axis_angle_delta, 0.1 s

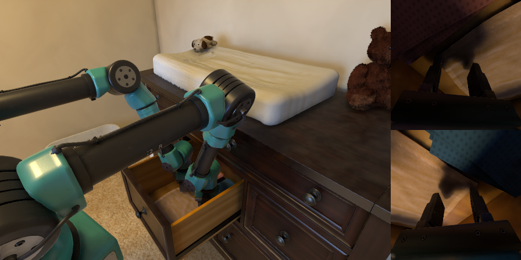R 558 -185 35, -7 -4 -100, 45 -90 0, 48. L 607 -23 32, 0 -1 -100, -85 -53 1, 48. Camera 26 -558 805, 67 53 -52, 59 -80 -5

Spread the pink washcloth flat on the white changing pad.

right position: 0.1 0.0 -1.2; rotation: -0.03 -1.00 -0.01 0.1
left position: 0.1 0.0 -1.2; rotation: -0.28 -0.96 -0.01 0.2
